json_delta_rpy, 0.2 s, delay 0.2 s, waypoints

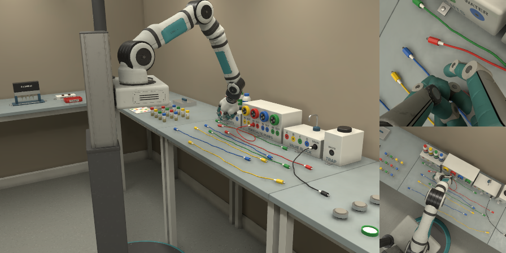R 561 344 70, -1 59 -80, -10 -80 -59, 22, tips 0 31 91, 15 -5 147, -4 -10 126, 7 -12 109, -15 -5 147. Base. Camera -124 -1477 578, 25 93 -27, 96 -27 -3

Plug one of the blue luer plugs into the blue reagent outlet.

{"arm": {"position": {"x": 21.5, "y": 38.0, "z": -30.8}, "rotation": {"roll": 3.3, "pitch": -3.7, "yaw": 9.7}, "grip": 0.20, "thumb": {"thumb_x": 0.0, "thumb_y": -2.9, "thumb_z": 9.6}, "index": {"index_x": 0.1, "index_y": -0.1, "index_z": 0.0}, "middle": {"middle_x": -9.2, "middle_y": -7.0, "middle_z": -15.6}, "ring": {"ring_x": 4.7, "ring_y": -5.0, "ring_z": -14.5}, "little": {"little_x": 1.2, "little_y": 0.8, "little_z": -0.2}}, "base": {"forward": -0.1, "left": 0.0, "turn_left": 0.0}}
